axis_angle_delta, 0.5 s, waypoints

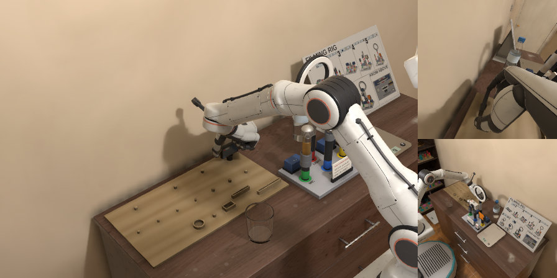R 808 -70 866, 40 0 -92, 1 -100 0, 56, tips 21 13 177, 21 119 178, 9 62 106, -14 57 94, -30 56 85. Base. Camera -320 829 1862, 67 -49 -55, -62 -78 -7

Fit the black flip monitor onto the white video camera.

position: 0.0 -0.1 0.1; rotation: 0.76 -0.57 -0.31 0.1; gripper: 4.5; thumb: 0.0 0.8 0.0; index: 0.0 -0.7 0.0; middle: 0.0 0.0 0.0; ring: 0.0 0.0 0.0; little: 0.0 0.0 0.0
